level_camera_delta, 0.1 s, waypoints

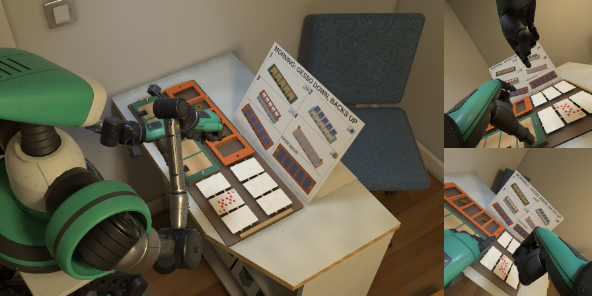R -37 1075 989, 0 100 0, 78 0 62, 0, tips 21 44 80, 17 47 124, 6 44 74, -10 40 66, -23 39 59. L -96 1155 1033, 51 86 5, -74 47 -48, 72, tips 15 12 123, 15 -106 124, 6 -44 74, -10 -40 66, -21 -39 60. Base. Camera 2099, 1 74 67, 100 -1 0

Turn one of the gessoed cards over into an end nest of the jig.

R500500500t501500501i499502501m500500501r500500500l500499500 L498503489498502499499t500500500i500500500m500500500r500500500l499500500 B500500501
